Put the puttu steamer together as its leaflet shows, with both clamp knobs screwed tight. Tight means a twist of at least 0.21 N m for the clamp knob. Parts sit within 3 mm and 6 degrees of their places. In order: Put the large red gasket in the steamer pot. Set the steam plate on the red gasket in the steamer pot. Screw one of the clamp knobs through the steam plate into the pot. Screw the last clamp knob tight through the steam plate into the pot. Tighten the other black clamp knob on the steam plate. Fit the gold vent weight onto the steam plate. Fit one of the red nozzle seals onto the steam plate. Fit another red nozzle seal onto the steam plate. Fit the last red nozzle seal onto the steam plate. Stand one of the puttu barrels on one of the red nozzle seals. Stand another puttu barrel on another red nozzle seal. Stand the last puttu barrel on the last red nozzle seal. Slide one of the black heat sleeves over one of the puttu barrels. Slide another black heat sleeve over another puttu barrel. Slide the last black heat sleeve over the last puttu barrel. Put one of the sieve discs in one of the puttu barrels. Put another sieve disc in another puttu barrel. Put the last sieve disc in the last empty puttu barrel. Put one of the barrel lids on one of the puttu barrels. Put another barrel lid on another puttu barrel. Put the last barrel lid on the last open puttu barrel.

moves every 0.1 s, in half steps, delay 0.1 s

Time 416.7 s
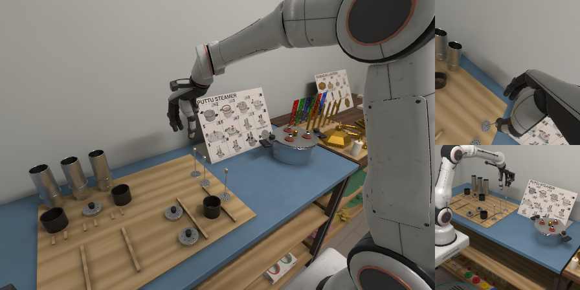C530 R465592426502600500434501575065t521524677i533610678m509609678r486557594l469555585e550501323

R404486469500492504500
R404484467500492504500
R404484467500492502500
R406484469500492502500
R406486469500492504500
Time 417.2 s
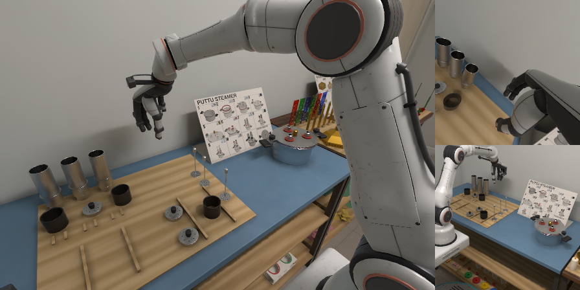C530 R438588418502600500428501570065t521524677i533609678m509609678r486557594l469555585e539506327

R406486469500494504500
R404484469500494502500
R402484469500494502500
R404488471500496504500
R410496471500496504500
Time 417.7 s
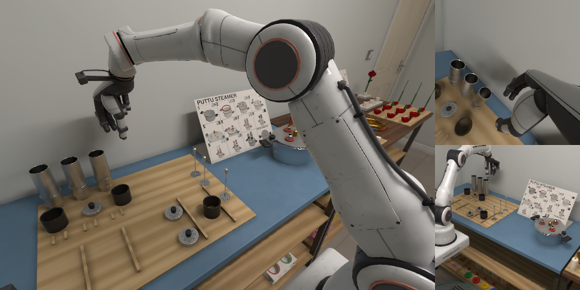C530 R411585410502600499424502566065t521524677i533609678m509610678r486557594l469555585e524515330

R422508475
R438520479500496502500
R464532488
R488536496
R502522500
